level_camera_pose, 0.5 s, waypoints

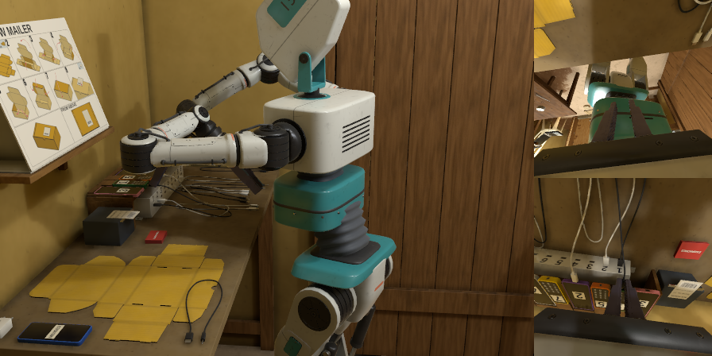R -365 584 1795, -48 88 7, -14 0 -99, 8. L -38 544 1609, 64 76 -7, 12 0 99, 28. Base. Camera 703, 0 31 95, 100 2 0
R409646699452588507486500401008 L491636652564576493512500599028 B500500500

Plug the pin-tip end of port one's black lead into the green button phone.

R404645699449586507486500401000 L490636652
